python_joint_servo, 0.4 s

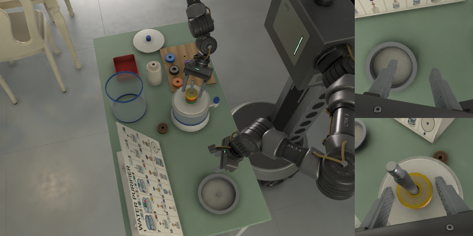R joints 93 20 -111 118 -38 -33 123, 498 7 911, 39 51 -77, 79 -61 0, 64. L joints 109 60 -117 123 -60 -10 127, 497 348 942, 32 -13 -94, -38 -92 0, 50. Torso joints 724. Camera 750 748 2077, -12 -47 -87, -97 25 0
right.servo_j([1.617, 0.341, -1.942, 2.068, -0.658, -0.581, 2.143])
right.gripper.move(0.064)
left.servo_j([1.900, 1.041, -2.041, 2.138, -1.049, -0.181, 2.223])
left.gripper.move(0.050)
torso.move(0.724)

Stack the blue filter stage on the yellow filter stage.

right.servo_j([1.639, 0.461, -1.939, 2.173, -0.667, -0.578, 2.119])
left.servo_j([1.901, 1.038, -2.041, 2.140, -1.051, -0.182, 2.227])
